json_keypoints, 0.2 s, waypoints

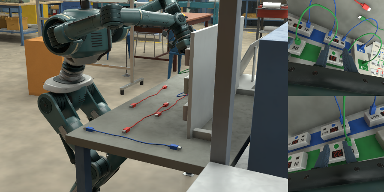R 614 -26 211, 49 -5 -87, 10 99 0, 34. L 540 125 244, 47 9 -88, -20 98 -1, 34. Base. Camera 1137 -1523 555, -44 85 -29, 89 46 0
{"right": {"points": [555.4, -20.1, 314.9, 611.6, -53.0, 210.6, 617.2, 0.5, 210.6]}, "left": {"points": [483.2, 114.2, 349.4, 534.3, 151.4, 243.8, 545.1, 98.7, 244.2]}, "base": [0.0, 0.0, 0.000]}

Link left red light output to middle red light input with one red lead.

{"right": {"points": [546.6, -62.1, 298.7, 595.4, -103.3, 193.7, 609.8, -51.5, 193.7]}, "left": {"points": [462.5, 83.8, 348.4, 507.1, 128.4, 242.8, 526.0, 78.1, 243.2]}, "base": [0.2, 0.1, 0.000]}
